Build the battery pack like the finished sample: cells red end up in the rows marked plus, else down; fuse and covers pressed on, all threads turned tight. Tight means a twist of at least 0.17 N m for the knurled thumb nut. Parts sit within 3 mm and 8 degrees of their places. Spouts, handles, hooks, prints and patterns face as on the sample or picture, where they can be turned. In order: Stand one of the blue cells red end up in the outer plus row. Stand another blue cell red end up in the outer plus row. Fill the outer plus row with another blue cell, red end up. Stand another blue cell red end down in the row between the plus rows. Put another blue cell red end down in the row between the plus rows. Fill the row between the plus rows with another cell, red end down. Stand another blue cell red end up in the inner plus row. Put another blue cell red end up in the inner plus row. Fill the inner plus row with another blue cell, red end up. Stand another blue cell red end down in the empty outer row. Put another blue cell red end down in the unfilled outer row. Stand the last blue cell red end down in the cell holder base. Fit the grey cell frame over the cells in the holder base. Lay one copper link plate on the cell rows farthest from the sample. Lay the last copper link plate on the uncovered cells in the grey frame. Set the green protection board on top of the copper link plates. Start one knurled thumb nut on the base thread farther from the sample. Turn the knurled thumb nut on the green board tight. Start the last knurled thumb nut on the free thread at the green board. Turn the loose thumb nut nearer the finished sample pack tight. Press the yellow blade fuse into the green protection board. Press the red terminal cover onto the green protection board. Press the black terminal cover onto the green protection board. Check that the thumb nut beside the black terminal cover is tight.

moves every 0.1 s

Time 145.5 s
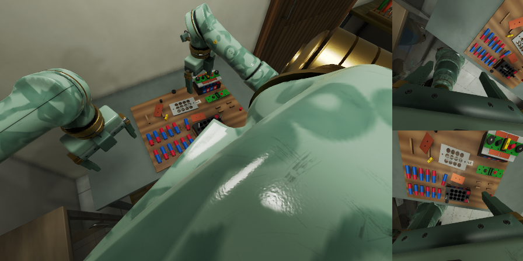C560 R506619367501600500562500578110e561591330 L447606291500600499563500578110e403554234 E449560

hold
B500498498
B499494491
R501500500 B498488482
B498481473
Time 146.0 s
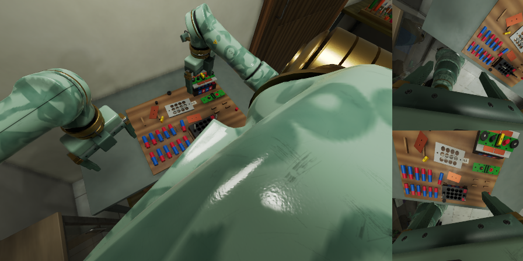C560 R506619367501600500562500578110e560591330 L448606291501600499563500578110e403554233 E449560

B497475465
B496470458
B495466452
L501499499 B494462445
B494459441
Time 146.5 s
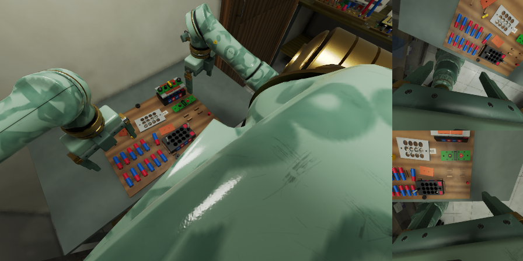C560 R506619367501600500562500578110e557591329 L448606291501600499563500578110e402554230 E449560

B493456437
B493455435
B492454434
B492455435
B493456436
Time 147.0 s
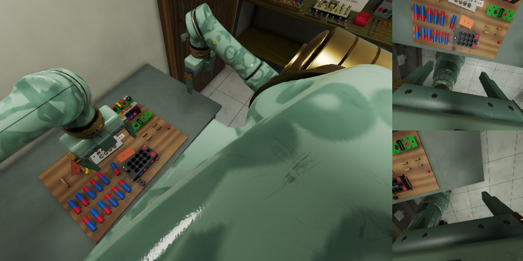C560 R506619367500600500562500578110e557591329 L447606291500600499563501578110e401554230 E449560

B494458439
B494460443
B494463448
B495468454
B496473462
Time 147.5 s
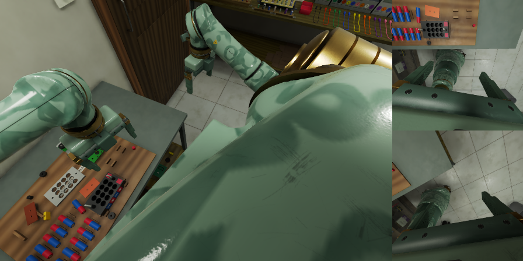C560 R505620367500600499562500578110e558591329 L447606290500600499563501578110e402554231 E449560

B498478469
B499484478
B499491486
hold
hold
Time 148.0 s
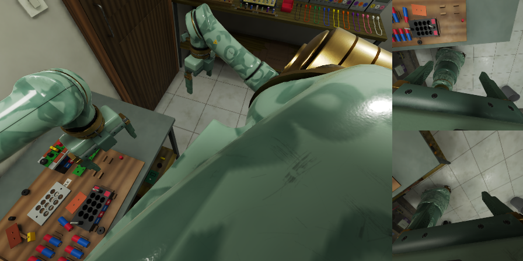C560 R506620367500600499562500578110e560591329 L447606290500600499563501578110e403553233 E449560

hold
hold
hold
hold
hold
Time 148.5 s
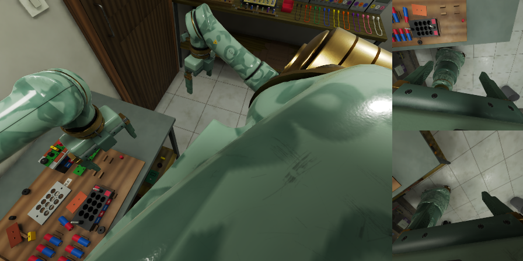C560 R506619367500600500562500578110e561591329 L447606291500600499563501578110e403554234 E449560

hold
hold
hold
hold
R500504500e496509497 L500504499e497491502
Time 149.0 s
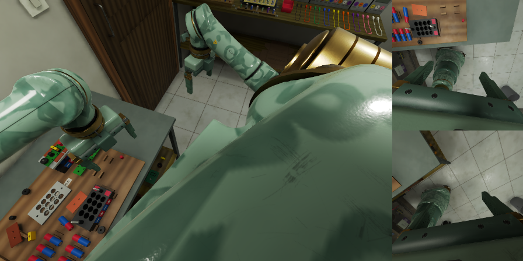C560 R506619367501600500562500578110e561591329 L447606291500600499563500578110e403553234 E449560

R500512500e494518496 L500512500e495487504
R499519499e496523498 L500519500e495491505
R500524500e498524498 L500523500e496498505
R500525500e499524498 L500525500e497503505
R500523499e499523499 L500523500e498506505
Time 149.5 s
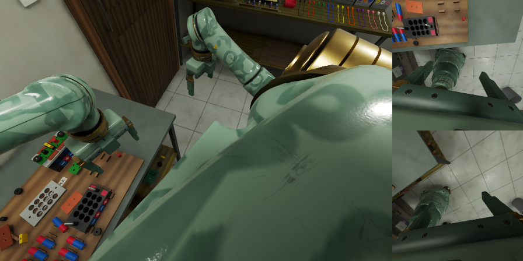C560 R507621366501600500562500578110e560593326 L449608289500600499563501578110e403541235 E449560

R500521499e500521501 L500521499e498508505
R500521500e500521501 L501521499e498509505
R500520500e501520502 L501520500e498510505
R500521499e500521501 L500520500e498510505
R500519500e500520502 L500520499e498509505
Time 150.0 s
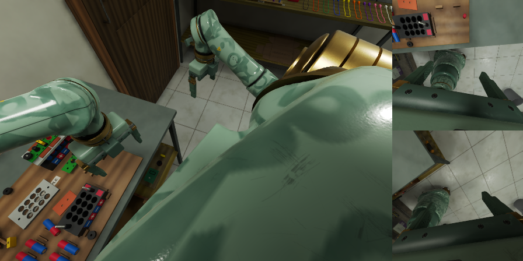C560 R509621364501600500562500578110e563593325 L451608287500600499563500578110e404534236 E449560

R500519500e500520502 L500519499e499507505
R501517500e502519503 L500517500e499504506
R501511499e503514505 L501510500e500499505
Re502506504 Le502494503
hold
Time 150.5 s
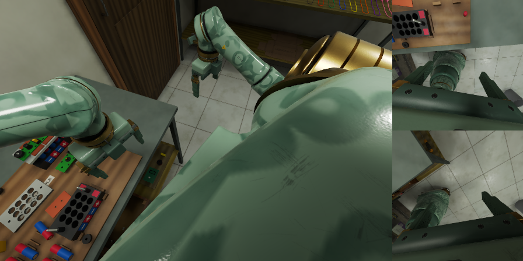C560 R512619362501600500562500578110e566592325 L453605286500600499563500578110e406526237 E449560

L500500499
hold
hold
R500500500 E502500
E516499
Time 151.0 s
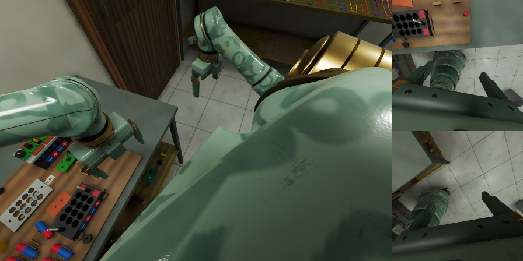C560 R512619362501600500563500578110e566592325 L453605286500600499563500578110e406526237 E449560

E541497
E572495
E603493
E628492
E647491
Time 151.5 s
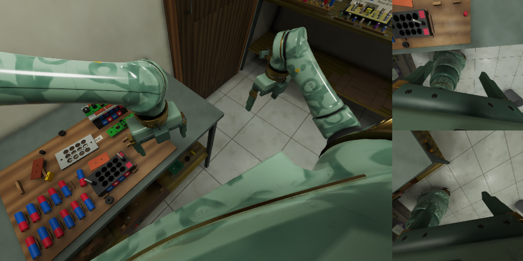C559 R571620342500600499591500541110e602593284 L484606301500600499592500540110e419527280 E476559

E656490
E657489
E648490
E630491
E604493
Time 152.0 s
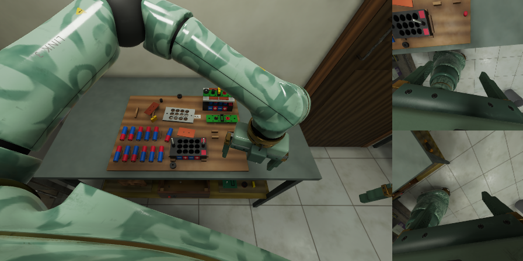C556 R629621258500600499593500463110e609594195 L539607292499600499593500463110e479528322 E522556

E572495
hold
hold
hold
hold
hold
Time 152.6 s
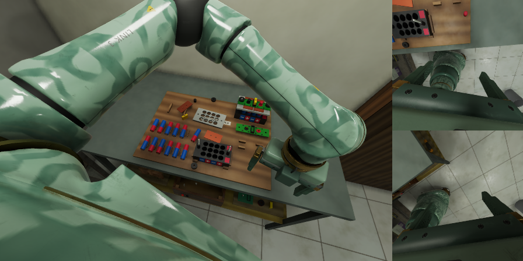C555 R632621233500600499584500446110e601594175 L550607283499600500584500446110e497528325 E532555

hold
hold
L494503507499500501460
L487506515497499501460
L477511526494497502460
L470515535492496503460
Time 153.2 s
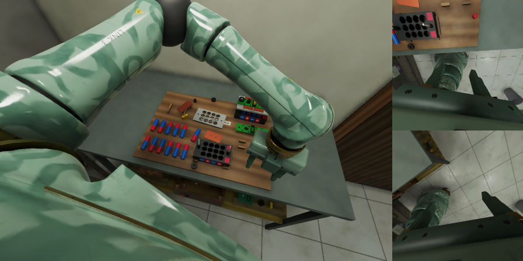C555 R632621233500600499584500446110e601594175 L543611292497600493586499448044e489531330 E532555

L467518539492495504467
L466518540492495504500
L466518540492496504500
L466518540492496504500
L465518539492495504500
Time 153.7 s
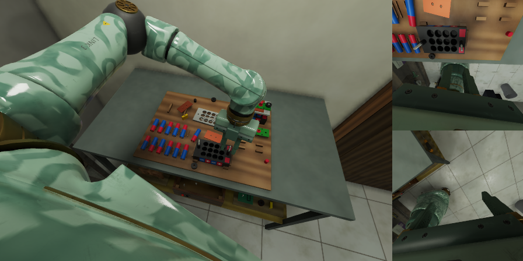C555 R632621233500600499584500446110e601594175 L525621313491597477590498456025e466540339 E532555

L466517539492495504500
L466517540492495504500
L466518540492495504500
L466518539492496504500
L466517539492496504500
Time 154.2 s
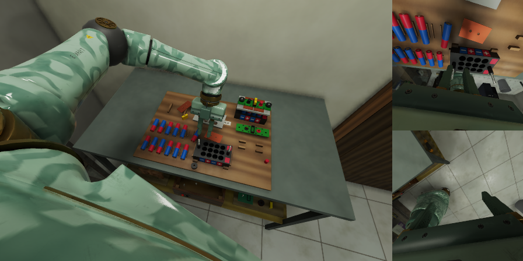C555 R632621233500600499584500446110e601594175 L507631335488591461594498465025e452548340 E532555

L467517539492496504500
L468517538492495504500
L469518536493496504500
L473518532494496503500
L481516522495497502500
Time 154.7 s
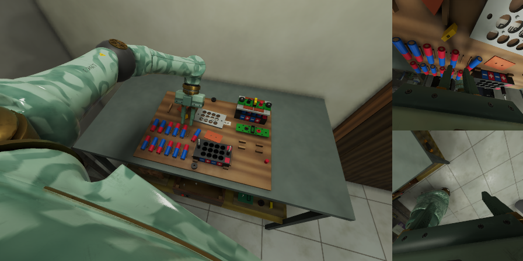C555 R632621233500600499584500446110e601594175 L491640354486584447596499473025e454558338 E532555

L489512513497498502500
L496507505e509512495
L499502501
L500500500
hold
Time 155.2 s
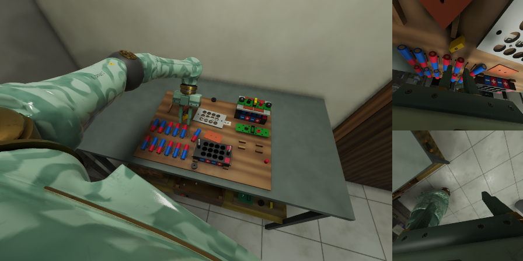C555 R633621233500600499584500446110e601594175 L489643357486583446597499474025e458563336 E532555

hold
hold
hold
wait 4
L501503499
L502507498
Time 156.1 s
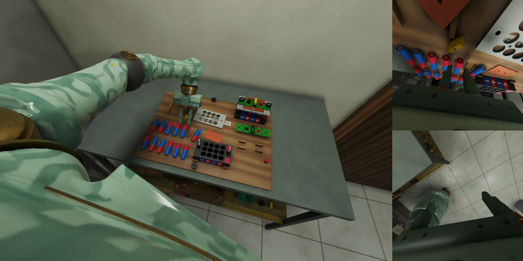C555 R632621233500600499584500446110e601594175 L489644356486583446597500474025e459563336 E532555

L502511499e506512495
L501513500e508515493
L500512499e507512494
L500507499e505507496
L500503500e502503498
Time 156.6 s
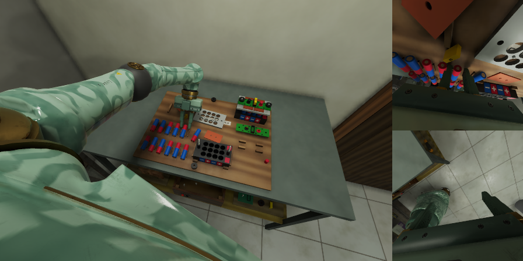C555 R632621233500600499584500446110e601594175 L490649356486583446597500474025e462569333 E532555

L500501500501500500475e500501499
hold
L500499500500500500500
hold
L500498500
